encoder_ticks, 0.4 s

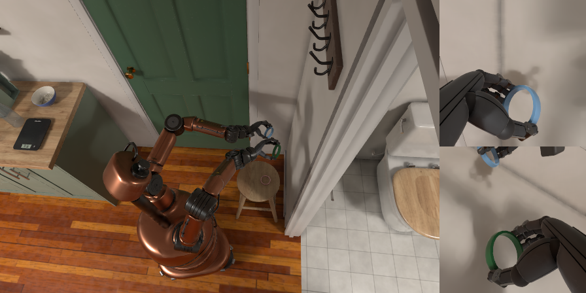R joints -42 22 -23 113 -124 40 55, 581 -135 1094, 60 -70 -38, 78 63 8, 59, tips 13 5 104, 18 77 105, 3 77 105, -10 72 102. L joints 29 69 67 91 -141 45 134, 688 19 955, 47 -65 -59, -85 -51 -11, 59, tips 13 -5 104, 18 -76 105, 3 -77 105, -11 -71 102. Torso joints 25. Camera 96 -536 2317, 22 43 -88, 78 -62 -10
1575,2293,1783,3331,643,2500,2675,59,13,5,104,18,77,105,3,77,105,-10,72,102,2382,2833,2809,3089,443,2558,3569,59,13,-5,104,18,-76,105,3,-77,105,-11,-71,102,25

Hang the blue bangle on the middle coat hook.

1555,2247,1773,3288,639,2457,2516,44,13,24,102,18,67,106,3,70,105,-10,70,102,2337,2809,2890,3026,458,2592,3639,44,13,-24,103,18,-68,106,3,-69,104,-10,-69,102,25
